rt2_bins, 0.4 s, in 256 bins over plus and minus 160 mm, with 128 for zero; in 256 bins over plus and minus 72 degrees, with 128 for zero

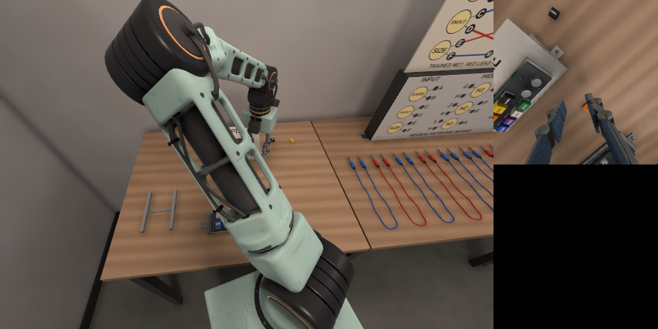R 478 -108 103, -1 0 -100, -69 -73 1, 38. Base. Camera -7 109 665, 61 -22 -77, -34 -94 0

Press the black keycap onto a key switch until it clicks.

0 199 60 125 129 128 178 184 128 128 128
